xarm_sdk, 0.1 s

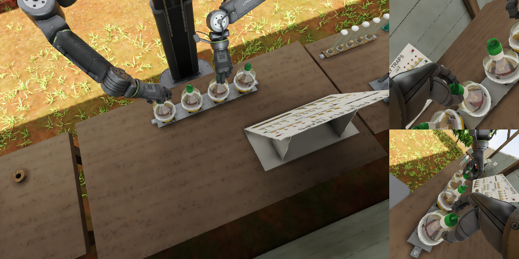R 503 -236 154, 0 0 -100, 7 100 0, 52, tips 12 6 104, 20 72 105, 5 72 105, -8 33 55, -18 32 50. L 504 14 153, 0 0 -100, -98 18 0, 22, tips 13 -21 104, 20 -55 105, 5 -56 105, -8 -34 55, -18 -33 50. Base. Camera 957 -201 841, -38 6 -92, 35 93 -8
right.set_servo_cartesian([503.3, -235.6, 153.6, -179.8, 0.0, 176.0])
right.set_gripper_position(553)
right.move_thumb(12.2, 6.5, 103.9)
right.move_index(19.8, 71.5, 105.1)
right.move_middle(4.9, 71.5, 105.2)
right.move_ring(-8.0, 33.3, 54.9)
right.move_little(-18.2, 32.4, 50.0)
left.set_servo_cartesian([504.0, 13.8, 153.2, -179.9, 0.3, -100.6])
left.set_gripper_position(234)
left.move_thumb(13.2, -20.8, 104.4)
left.move_index(19.7, -55.4, 105.1)
left.move_middle(5.5, -55.8, 105.0)
left.move_ring(-8.4, -34.3, 55.1)
left.move_little(-18.1, -32.6, 49.8)
base.move(0.0, 0.0, 0.0)

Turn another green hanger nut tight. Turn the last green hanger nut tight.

right.set_servo_cartesian([503.4, -235.3, 153.6, -179.7, 0.0, 176.0])
right.move_thumb(11.7, 6.9, 103.9)
right.move_index(19.8, 71.8, 105.1)
right.move_middle(4.9, 71.9, 105.2)
right.move_ring(-8.0, 33.3, 55.1)
right.move_little(-17.9, 32.5, 49.4)
left.set_servo_cartesian([503.8, 14.3, 153.1, -180.0, 0.2, -127.0])
left.set_gripper_position(49)
left.move_thumb(14.2, -41.5, 98.4)
left.move_index(18.7, -47.8, 103.2)
left.move_middle(4.5, -46.3, 102.0)
left.move_ring(-8.4, -34.3, 52.1)
left.move_little(-17.6, -32.6, 48.3)
base.move(0.2, 0.0, 0.0)
